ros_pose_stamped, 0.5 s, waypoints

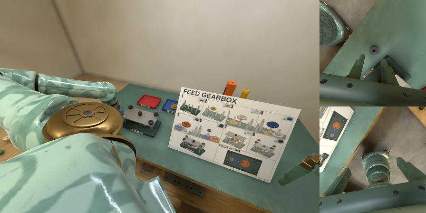R 411 -27 250, 0 0 -100, 0 -100 0, 110. L 131 541 66, 0 0 -100, 36 93 0, 38. Base. Head 62 39. Camera 131 76 524, 37 69 -63, 88 -47 0
right_pose: {position: {x: 0.4105, y: -0.0265, z: 0.2495}, orientation: {x: 1.000, y: 0.000, z: 0.000, w: 0.000}}
right_gripper: {position: 0.1100}
left_pose: {position: {x: 0.1311, y: 0.5409, z: 0.0656}, orientation: {x: 0.183, y: 0.983, z: 0.001, w: 0.001}}
left_gripper: {position: 0.0380}
base: {forward: 0.0000, left: 0.0000, turn_left: 0.000}
head: {pan: 1.082, tilt: 0.677}

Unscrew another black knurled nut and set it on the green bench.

right_pose: {position: {x: 0.4107, y: -0.0264, z: 0.2491}, orientation: {x: 1.000, y: 0.000, z: 0.000, w: 0.000}}
left_pose: {position: {x: 0.1779, y: 0.5164, z: 0.0916}, orientation: {x: 0.674, y: 0.738, z: 0.001, w: -0.002}}
base: {forward: -0.0001, left: 0.0000, turn_left: 0.000}
